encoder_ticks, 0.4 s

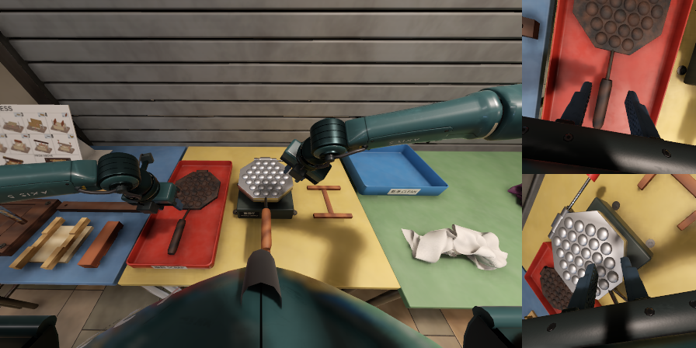R joints 108 36 -116 117 -112 59 -55, 478 -95 202, 45 14 -88, -48 -79 -37, 32. L joints 99 67 -117 126 -115 65 -115, 410 270 136, 30 0 -95, -1 -100 -1, 46. Torso joints 456. Base. Head 0 45. Camera 111 0 567, 71 0 -70, 0 -100 0
3280,2454,729,3384,774,2715,1420,32,3178,2808,718,3487,743,2792,740,46,456,0,0,2048,2048,2557

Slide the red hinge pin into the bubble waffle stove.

3232,2525,763,3265,910,2634,1352,32,3178,2808,718,3486,744,2792,740,46,456,0,0,2048,2047,2555
